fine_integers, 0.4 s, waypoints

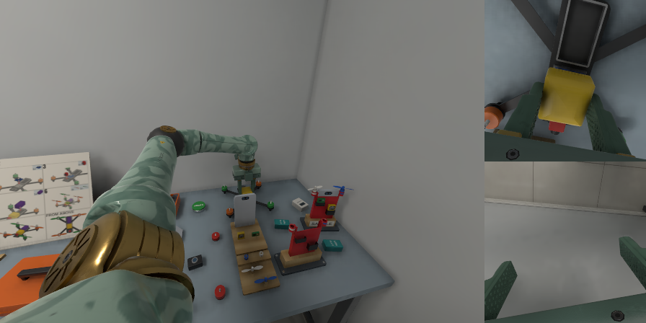R 398 -380 137, 0 0 -100, 0 100 0, 110. L 465 575 70, 0 0 -100, 96 -29 0, 45. Base. Head 60 26. Camera 157 79 501, 45 78 -44, 86 -50 0
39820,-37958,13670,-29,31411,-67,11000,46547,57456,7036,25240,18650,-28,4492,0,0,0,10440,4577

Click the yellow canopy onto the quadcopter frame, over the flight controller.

39807,-37978,13740,3,31417,0,11000,46621,57158,5363,25310,18515,-27,3492,-1,-4,0,10430,4584
